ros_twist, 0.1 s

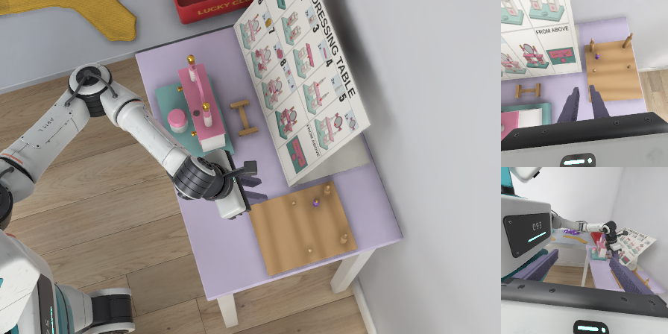R 308 -92 1054, -4 99 -17, 100 4 -1, 128. L 546 259 856, 46 10 -88, 19 -98 -1, 26. Base. Camera 469 -180 2350, 5 31 -95, 99 -16 0

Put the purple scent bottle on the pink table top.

right_twist: {linear: {x: 0.000, y: 0.000, z: 0.000}, angular: {x: 0.00, y: 0.00, z: 0.00}}
right_gripper: {position: 0.128}
left_twist: {linear: {x: 0.209, y: -0.077, z: -0.008}, angular: {x: -0.05, y: -0.04, z: 0.20}}
left_gripper: {position: 0.026}
cmd_vel: {linear: {x: 0.000, y: 0.000}, angular: {z: 0.00}}
